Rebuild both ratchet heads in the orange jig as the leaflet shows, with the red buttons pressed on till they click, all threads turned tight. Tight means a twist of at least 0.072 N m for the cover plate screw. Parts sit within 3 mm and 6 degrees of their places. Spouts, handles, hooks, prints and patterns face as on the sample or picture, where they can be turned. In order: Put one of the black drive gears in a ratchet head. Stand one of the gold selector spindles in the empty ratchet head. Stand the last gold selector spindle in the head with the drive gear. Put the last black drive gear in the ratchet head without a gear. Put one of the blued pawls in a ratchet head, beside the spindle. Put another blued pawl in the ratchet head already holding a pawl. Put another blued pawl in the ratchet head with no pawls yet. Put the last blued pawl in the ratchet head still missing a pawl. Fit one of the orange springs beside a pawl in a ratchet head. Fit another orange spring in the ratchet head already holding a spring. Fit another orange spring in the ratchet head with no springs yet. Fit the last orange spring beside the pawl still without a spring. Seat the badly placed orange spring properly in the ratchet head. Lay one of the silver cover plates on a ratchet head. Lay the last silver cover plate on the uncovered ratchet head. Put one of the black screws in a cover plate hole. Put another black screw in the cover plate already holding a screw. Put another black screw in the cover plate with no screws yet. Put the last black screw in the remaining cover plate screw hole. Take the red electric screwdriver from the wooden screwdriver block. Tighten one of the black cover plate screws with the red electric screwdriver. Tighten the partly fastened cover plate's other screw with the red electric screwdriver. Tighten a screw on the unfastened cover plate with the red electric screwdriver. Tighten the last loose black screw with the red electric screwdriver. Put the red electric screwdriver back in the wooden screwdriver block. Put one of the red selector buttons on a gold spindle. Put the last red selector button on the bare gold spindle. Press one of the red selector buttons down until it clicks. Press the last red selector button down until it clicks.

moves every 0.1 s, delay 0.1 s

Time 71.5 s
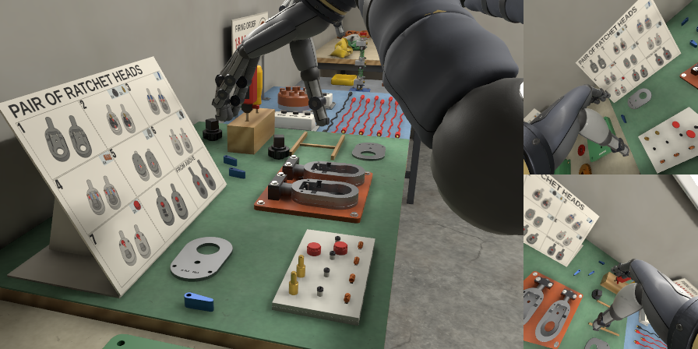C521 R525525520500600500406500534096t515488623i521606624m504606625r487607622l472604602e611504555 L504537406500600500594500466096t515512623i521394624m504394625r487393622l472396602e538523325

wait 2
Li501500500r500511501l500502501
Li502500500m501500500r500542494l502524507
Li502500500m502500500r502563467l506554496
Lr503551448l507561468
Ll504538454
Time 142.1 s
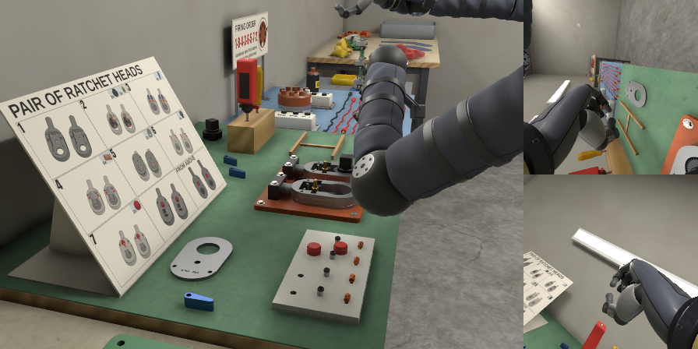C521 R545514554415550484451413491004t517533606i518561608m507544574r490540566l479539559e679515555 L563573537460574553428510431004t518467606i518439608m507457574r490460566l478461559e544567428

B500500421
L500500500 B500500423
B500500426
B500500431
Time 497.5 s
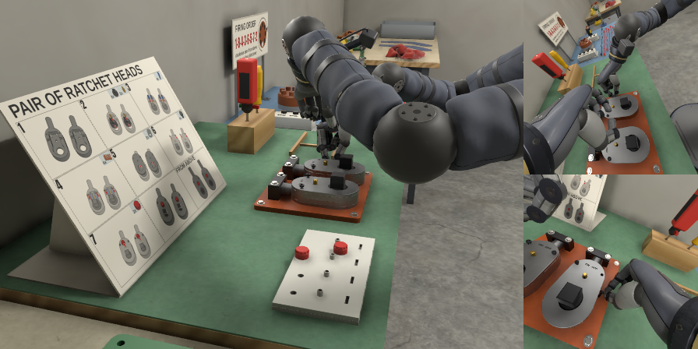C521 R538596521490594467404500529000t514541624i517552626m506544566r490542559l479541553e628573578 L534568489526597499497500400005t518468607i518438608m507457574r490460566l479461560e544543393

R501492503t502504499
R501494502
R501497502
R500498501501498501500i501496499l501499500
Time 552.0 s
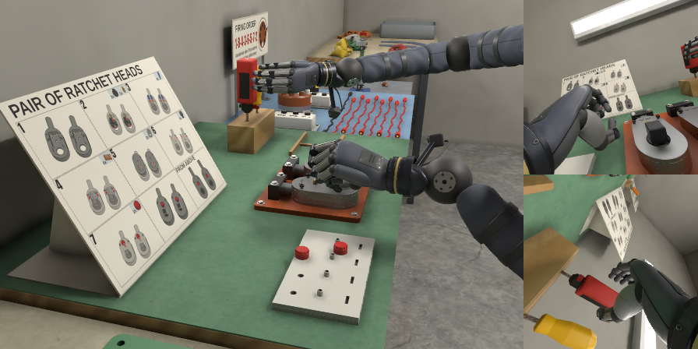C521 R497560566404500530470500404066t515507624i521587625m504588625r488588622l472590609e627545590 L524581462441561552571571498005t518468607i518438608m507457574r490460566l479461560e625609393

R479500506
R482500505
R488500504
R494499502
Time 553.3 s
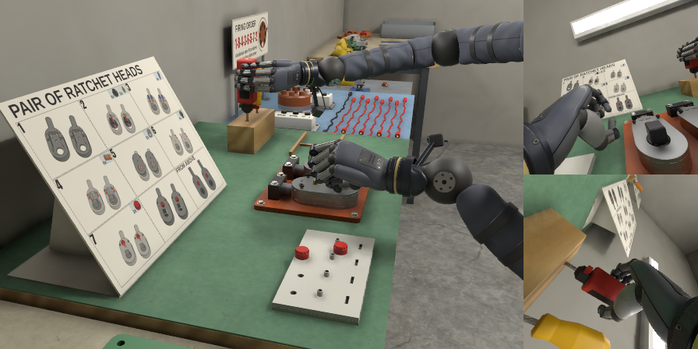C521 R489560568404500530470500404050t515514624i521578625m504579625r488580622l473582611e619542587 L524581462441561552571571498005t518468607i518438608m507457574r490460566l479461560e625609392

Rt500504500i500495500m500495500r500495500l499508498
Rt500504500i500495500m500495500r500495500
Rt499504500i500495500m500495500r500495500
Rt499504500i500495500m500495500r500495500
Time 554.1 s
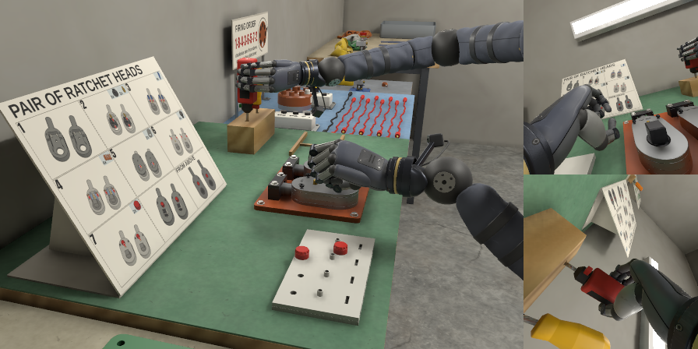C521 R489560568404500530470500404039t515518624i521571625m504571625r488570622l472590609e619542587 L524581462441561552571571498005t518468607i518438608m507457574r490460566l479461560e625609392

Rt504545483i499477493m500488496r500492498l500498501
Rr500492498
Ri499477493m501487496l500498501
Rr501492498
hold
Rm500488496l500501500
hold
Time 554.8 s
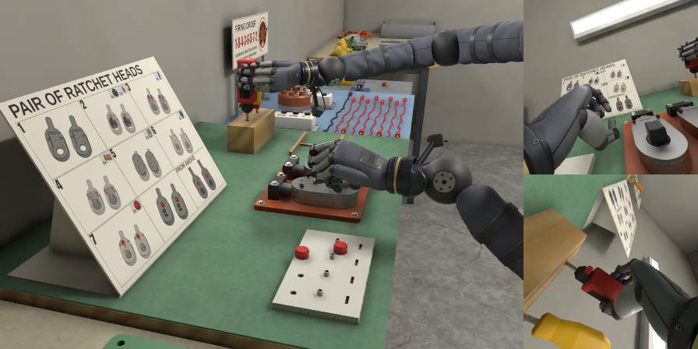C521 R489560568405500530470500405036t515520624i521571625m504571625r487570622l472587610e619542587 L524581462441561552571571498005t518468607i518438608m507457574r490460566l479461560e625609393

R500498499
R500494499
R500486500
R500477499
R501472499
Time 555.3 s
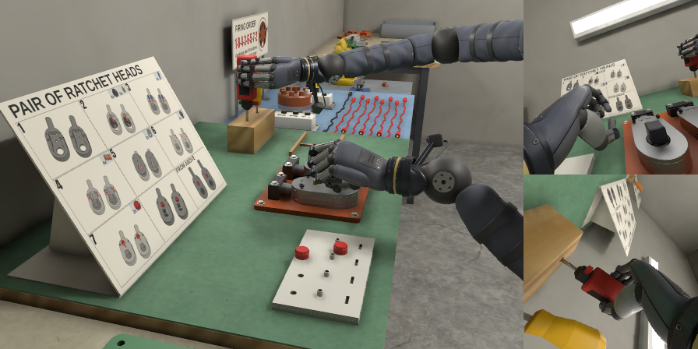C521 R489555568405500530470501405036t516520624i521570625m504571625r488570622l472587610e619539588 L524581462441561552571570498005t518468607i518438608m507457574r490460566l479461560e625609393

R501469499 L501500499
R500470499
R500473499
R501479497
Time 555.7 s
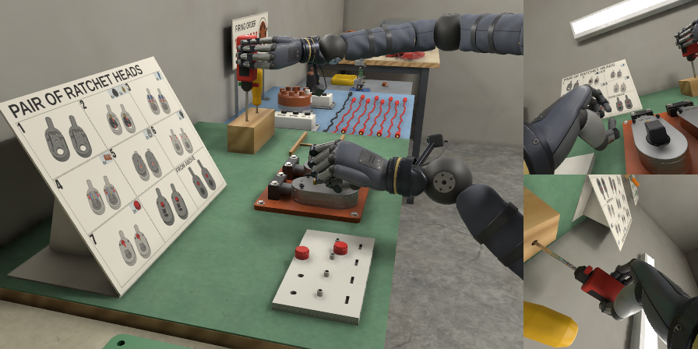C521 R489543568404500530470500404036t516520624i521571625m504571625r488570622l472587610e620531589 L524581462441561552571571498005t518468607i518438608m507457574r490460566l479461560e625609392

R502486494500498500500
R506491483500496500500
R510492471500494500500t500542483i500476492
R513494461500491500500
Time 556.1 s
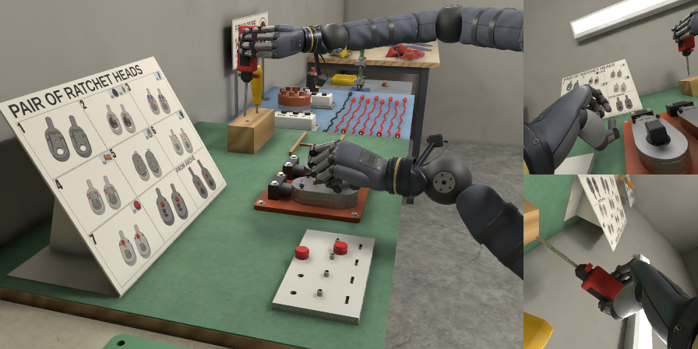C521 R492538559403500523477500403035t518520624i521571625m504570625r488569622l472587610e621528589 L524582462441561552571570498005t518468607i518438608m507457574r490460566l479461560e625609392

R515494455501490500500
R516496452501490500500
R516497451501489500500
R516499451501489499500
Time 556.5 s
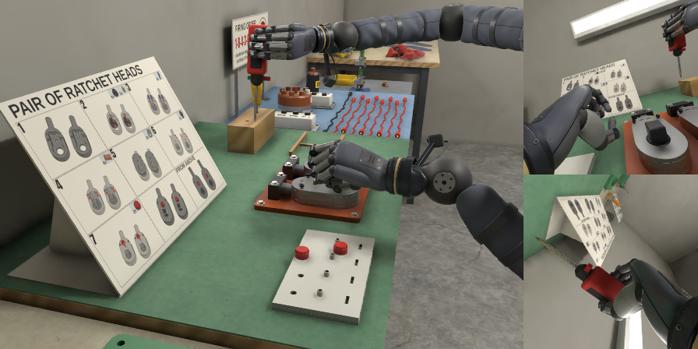C521 R498537540400500509491502400035t518520624i521571625m504570625r488569622l472587610e621527589 L524581462441561552571570498005t518468607i518438608m507457574r490460566l479461560e625609392

R516499451501489499500t499543483
R515500452500489499500
R515500452500489500500
R515501452501489500500
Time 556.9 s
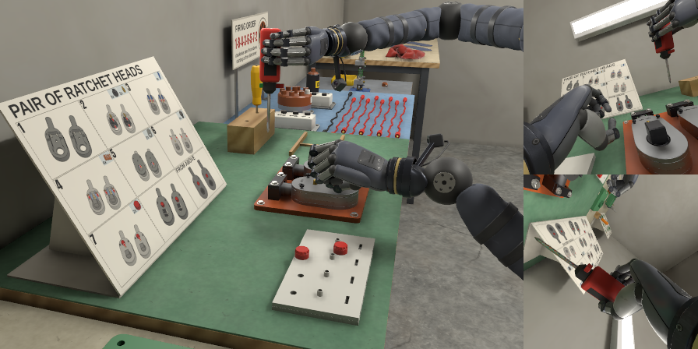C521 R504537519400501493507502400036t518520624i521571625m504570625r488569622l472587610e617526588 L524581462441561552571570498005t518468607i518438608m507457574r490460566l479461560e625609392

R516504452501489500500t498543482
R516508451501489500500
R515511451501489499500
R515512452501489499500
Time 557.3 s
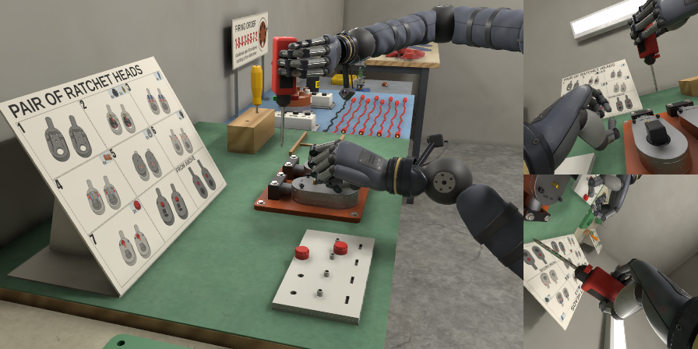C521 R511541495403502476525504403036t516520624i521571625m504571625r488570622l472587610e611528584 L524581462441561552571570498005t518468607i518438608m507457574r490460566l479461560e625609392

R515513453501490500500
R514512456500490500500
R512510462500491499500
R508506475501494500500
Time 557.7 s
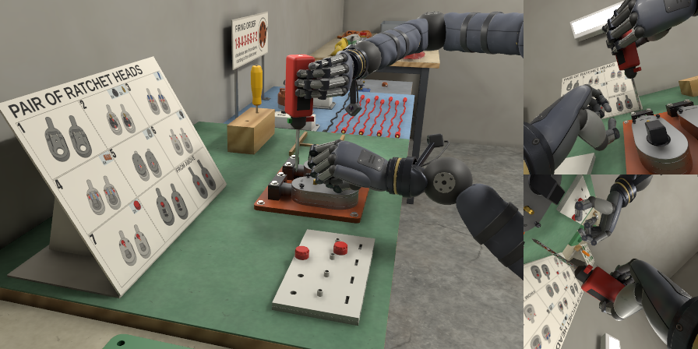C521 R517546477407502463538504407036t516520624i521571625m504571625r488570622l472587610e603531578 L524581462441561552571570498005t518468607i518438608m507457574r490460566l479461560e625609393

R505503487501497500500
R502500495
R501499499
hold
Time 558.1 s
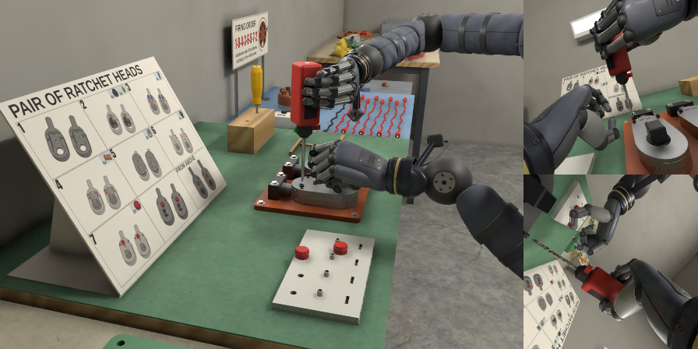C521 R518547474408503461539505408036t516520624i521571625m504571625r488570622l472587610e601532577 L524581462441561552571570498005t518468607i518438608m507457574r490460566l479461560e625609393

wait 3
R501499501
hold
Rt499542483
hold
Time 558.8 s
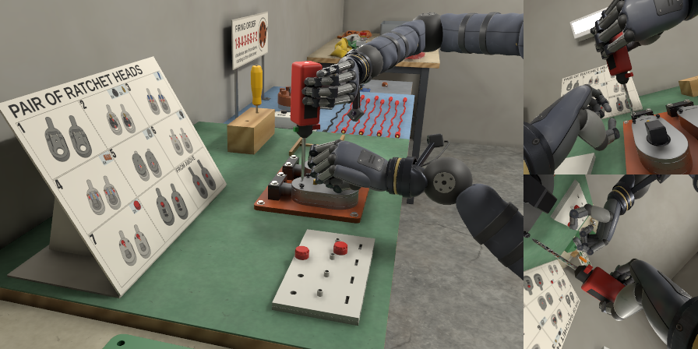C521 R518547475408503461539505408036t516520624i521571625m504571625r488570622l472587610e602532577 L524581462441561552571570498005t518468607i518438608m507457574r490460566l479461560e625609392

hold
R500500499
R500501499
hold
R500500500
hold
